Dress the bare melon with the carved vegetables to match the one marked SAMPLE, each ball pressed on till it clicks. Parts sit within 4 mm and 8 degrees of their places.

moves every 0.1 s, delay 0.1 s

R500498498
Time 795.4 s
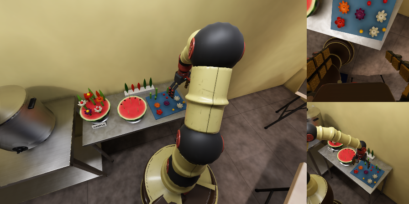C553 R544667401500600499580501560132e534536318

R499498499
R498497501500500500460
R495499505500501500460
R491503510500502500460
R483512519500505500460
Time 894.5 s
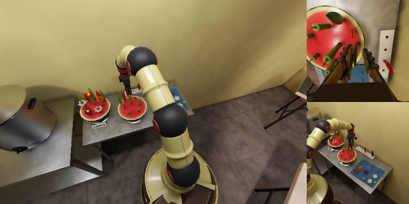C553 R449693426500600499470502595024e491567348

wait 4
R501498500
hold
hold
hold
R500498499500500500476
hold
hold
R501498499
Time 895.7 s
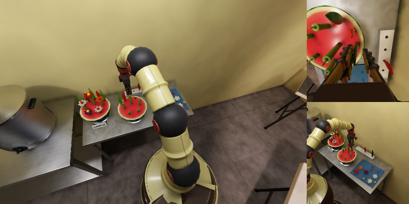C553 R449693426500600498470502595022e490567348

hold
hold
hold
hold
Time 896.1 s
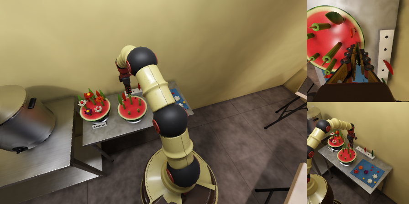C553 R449693426500600498470502595007e491567348

hold
hold
hold
hold
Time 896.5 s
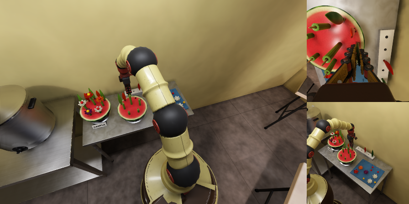C553 R449693426500600498470502595006e491567348

hold
R501499499500500500510
R501499499500500500507
hold
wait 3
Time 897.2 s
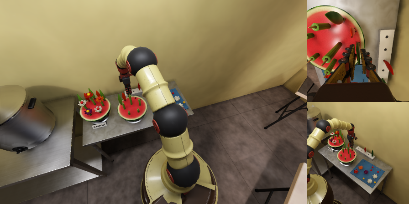C553 R449693426501600498470502595013e490567349

R500498499500500500511
hold
hold
hold
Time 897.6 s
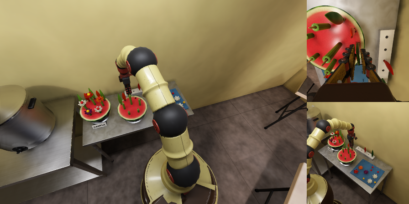C553 R449693426501600498470502595013e490567349

hold
hold
hold
hold
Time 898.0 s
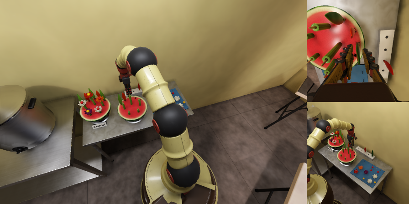C553 R449693426501600498470502595024e490567349

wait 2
R501497499
R501494499
R501485499
R501476499
R501463499
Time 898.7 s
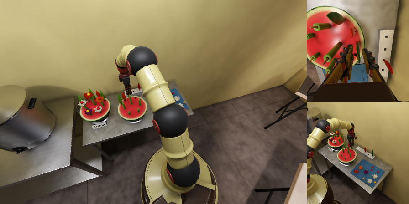C553 R449688426500600498470502595024e491565347

R501455500
R503459505
R506473511500500500500
R512490525
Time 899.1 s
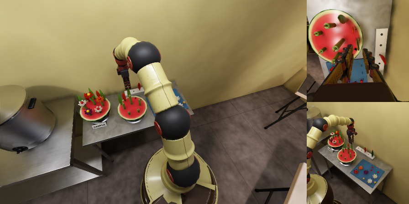C553 R450672429500600499470501595024e494559345

R517505537500500500500
R520515544
R521522543
R521526539
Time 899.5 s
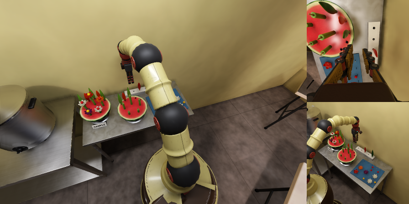C553 R456676444500600498470502595024e496571356

R519529537502500500500
R517532534
R514532529
R510527520
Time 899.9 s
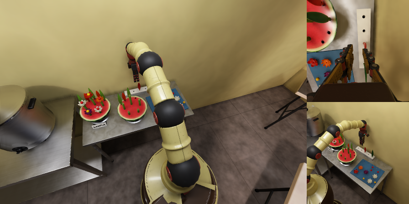C553 R464690459500600498470502595024e497587367

R505518511
R502508503
R501502499
hold
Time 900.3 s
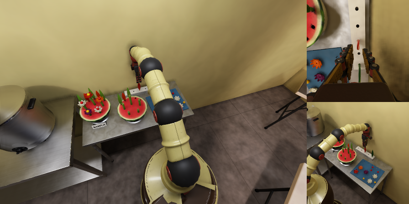C553 R466697464500600499470501595024e498592369

hold
R500499499
hold
hold
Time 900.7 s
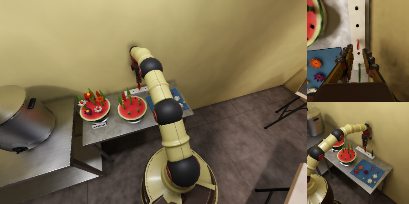C553 R466698464500600499470501595024e498593370

hold
R500497497
R499497497
hold
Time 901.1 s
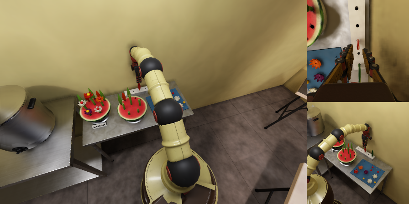C553 R466697464500600499470501595024e498592370

hold
hold
R500505498
R500512499
R500522499
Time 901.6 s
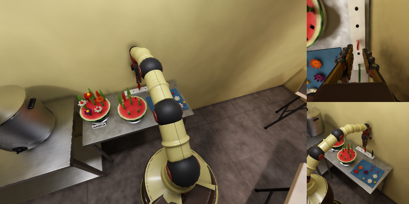C553 R466699464500600499470501595024e497594371

R499526499
R500525498
R500520498501500501500
R500513498
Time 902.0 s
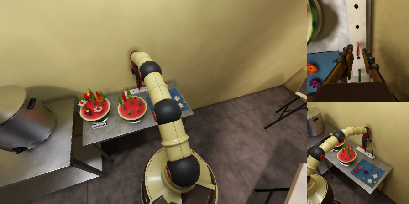C553 R466710464500600499470501595024e497600372

R500509497
R500504498
hold
hold
